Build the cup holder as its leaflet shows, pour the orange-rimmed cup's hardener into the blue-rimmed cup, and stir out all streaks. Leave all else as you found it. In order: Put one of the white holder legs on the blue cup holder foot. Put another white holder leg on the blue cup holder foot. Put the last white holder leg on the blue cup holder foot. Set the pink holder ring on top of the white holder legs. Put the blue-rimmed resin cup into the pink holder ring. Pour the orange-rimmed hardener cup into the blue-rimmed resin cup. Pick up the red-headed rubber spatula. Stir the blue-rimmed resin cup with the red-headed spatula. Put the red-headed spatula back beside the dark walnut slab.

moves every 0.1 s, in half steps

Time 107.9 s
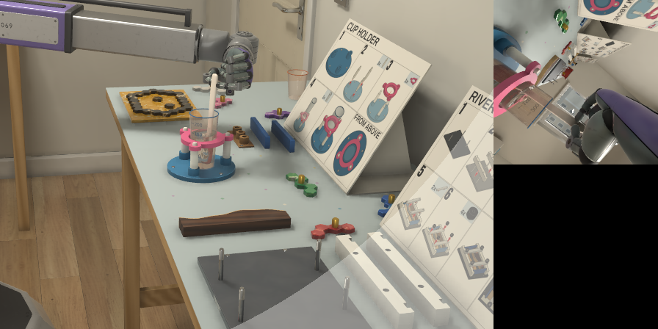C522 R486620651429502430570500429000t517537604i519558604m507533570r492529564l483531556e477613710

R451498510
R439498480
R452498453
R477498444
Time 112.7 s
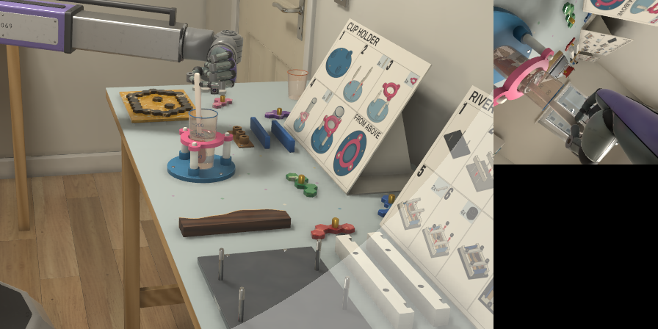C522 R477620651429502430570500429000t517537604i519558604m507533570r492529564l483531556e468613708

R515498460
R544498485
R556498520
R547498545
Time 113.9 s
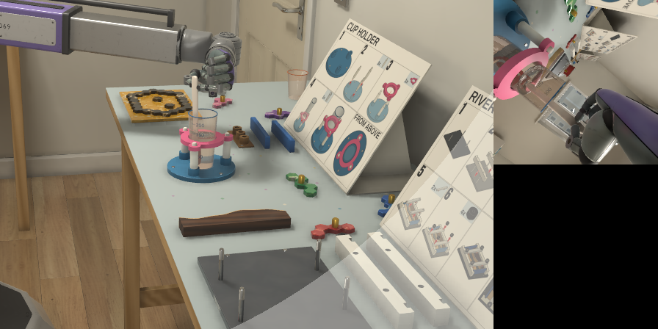C522 R478620646429502430570500429000t517537604i519558604m507533570r492529564l483531556e469613704

R554498521
R547498545
R517498552
R482498543
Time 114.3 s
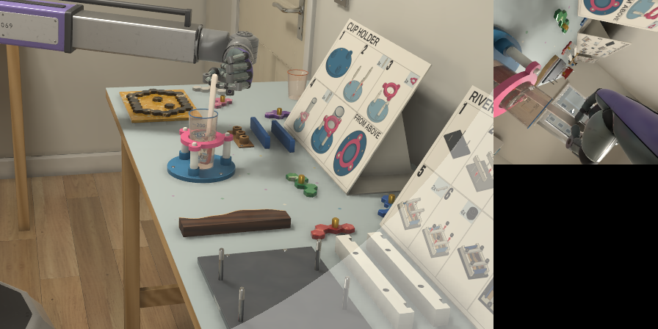C522 R486620653429502430570500429000t517537604i519558604m507533570r492529564l483531556e477613710

R451498510
R439498478
R452498453
R477498444
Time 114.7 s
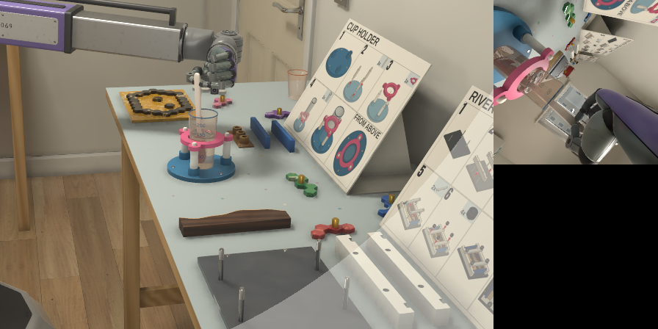C522 R478620652429502430570500429000t518537604i519558604m507533570r492529564l483531556e468613708

R515498460
R544498485
R556498520
R547498545
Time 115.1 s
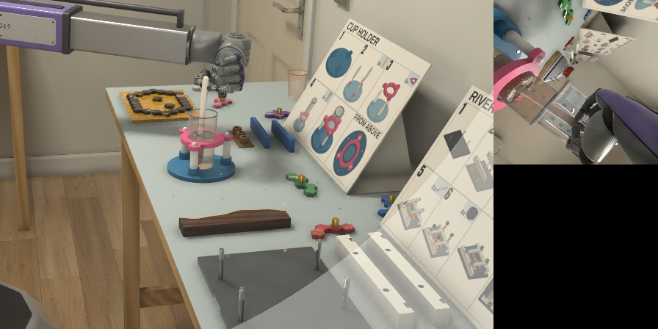C522 R483620647429502430570500429000t516537604i519558604m507533570r492529564l483531556e474613705

R515498553
R481498542
R451498510
R441498479
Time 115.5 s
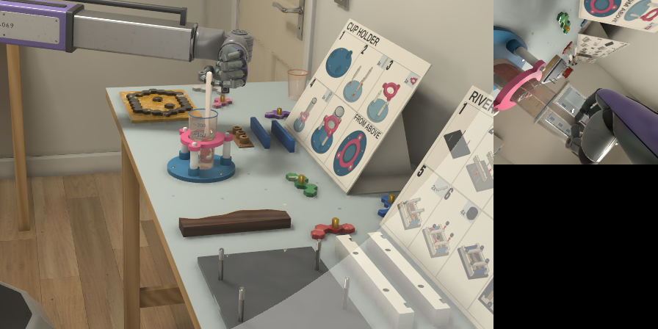C522 R482620655429502430570500429000t517537604i519558604m507533570r492529564l483531556e473613712

R452498453
R477498444
R514498458
R544498485
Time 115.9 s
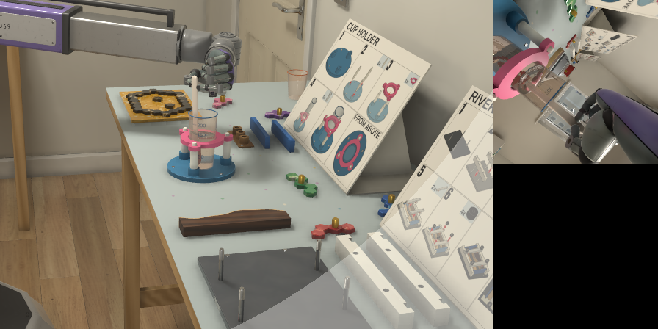C522 R478620646429502430570500429000t517537604i519558604m507533570r492529564l483531556e469613705

R556498520
R547498545
R515498553t502503498
R482498543
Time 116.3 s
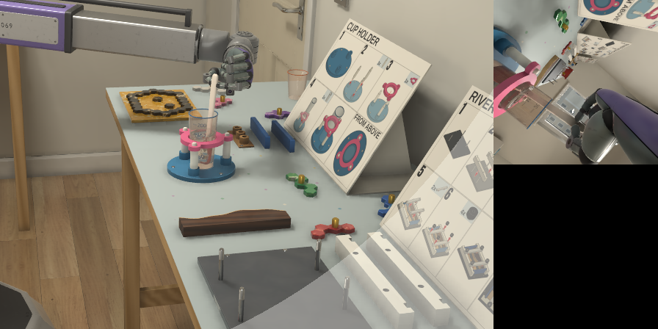C522 R486620653429502430570500429000t517537604i519558604m507533570r492529564l483531556e477613710

R451498510
R439498480
R452498453
R477498444
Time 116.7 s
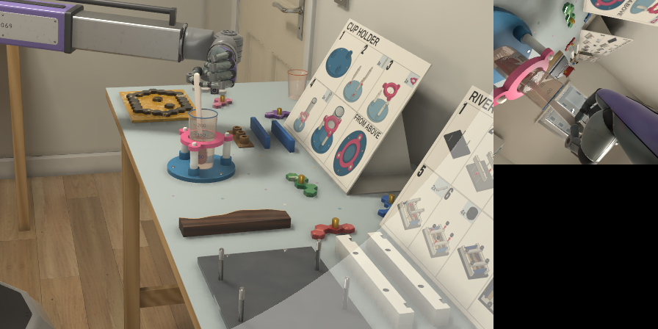C522 R477620651429502430570500429000t518536604i519557603m507533570r492529564l483531556e468613709

R514498458
R544498485
R556498520
R547498545
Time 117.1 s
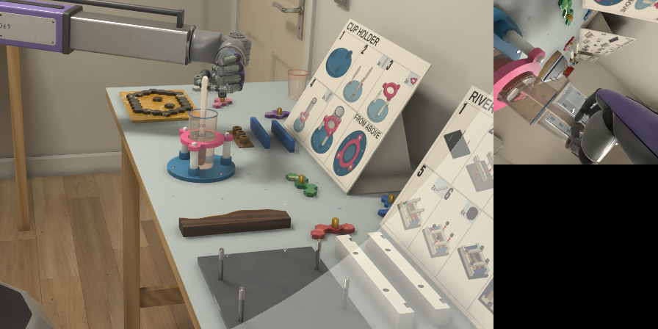C522 R482620646429502430570500429000t517536605i519557603m507533570r492529564l483531556e475613705

R515498553
R482498543
R451498510
R439498478
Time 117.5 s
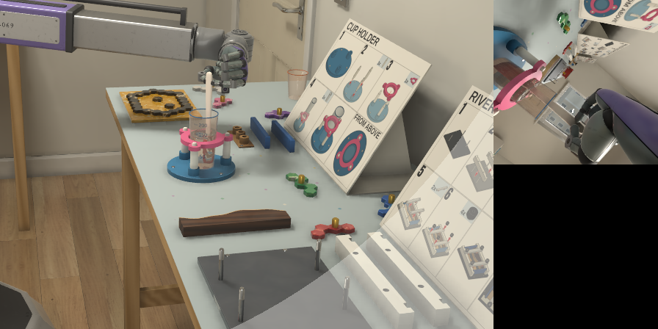C522 R482620655429502430570500429000t518536604i519557603m507533570r492529564l483531556e473613712

R452498453
R477498444
R515498460
R544498485
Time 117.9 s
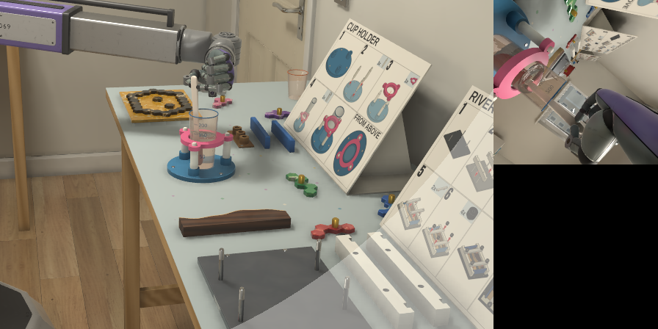C522 R478620646429502430570500429000t518536604i519557603m507533570r492529564l483531556e469613704

R556500520
R547498545
R517498552
R481498542
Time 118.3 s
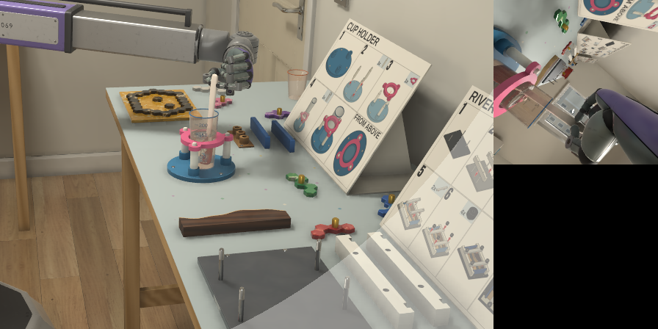C522 R486620653429502430570500429000t518536605i519557603m507533570r492529564l483531556e477613710

R451498510
R439498480
R452498453t499503496
R477498444
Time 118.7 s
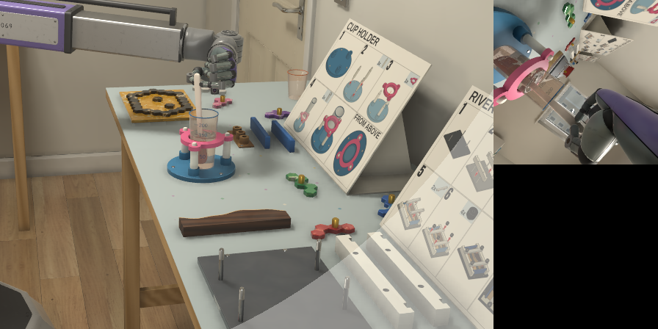C522 R477620651429502430570500429000t518536604i519557603m507533570r492529564l483531556e468613708

R514498458
R544498485
R554498521
R548498547
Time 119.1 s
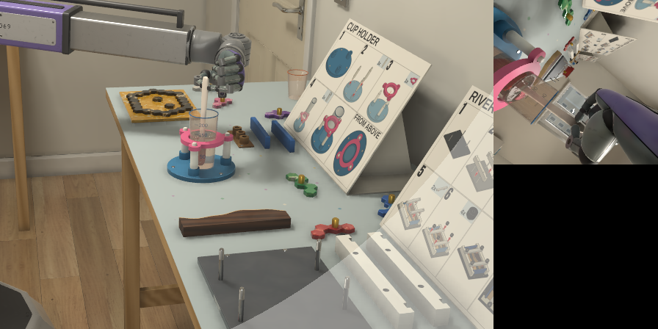C522 R483620647429502430570500429000t517537604i519558604m507533570r492529564l483531556e474613705

R516498551
R481498542
R451498510
R440498482
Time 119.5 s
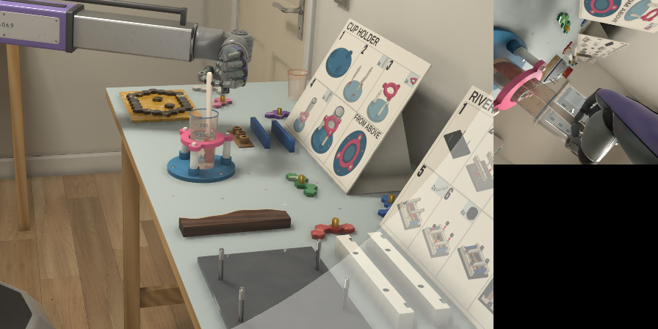C522 R482620655429502430570500429000t518537603i519558604m507533570r492529564l483531556e473613712

R460498460
R489498458
R505498470
hold
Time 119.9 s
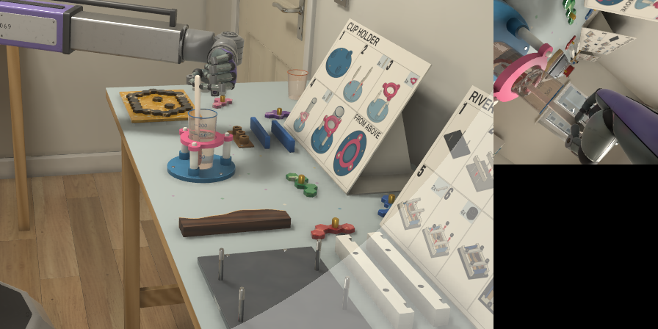C522 R478620648429502430570500429000t518537603i519558604m507533570r492529564l483531556e469613706

hold
hold
Rt499502498
hold
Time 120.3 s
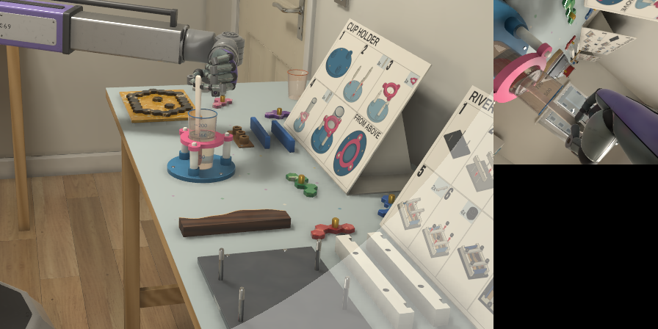C522 R478620648429502430570500429000t518537603i519558604m507533570r492529564l483531556e469613706

hold
hold
R513498491
R530498488
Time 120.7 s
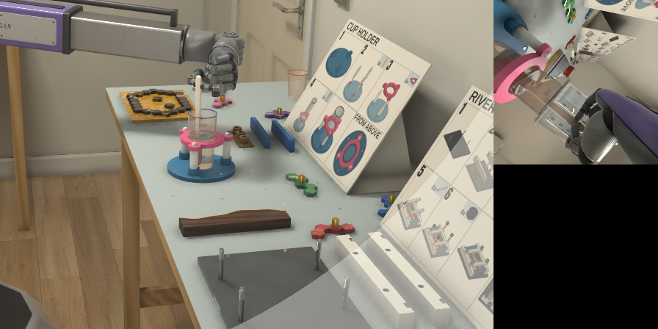C522 R479620648429502430570500429000t518537604i519558604m507533570r492529564l483531556e470613705

R544498510
R541498539
R514498552
R481498542
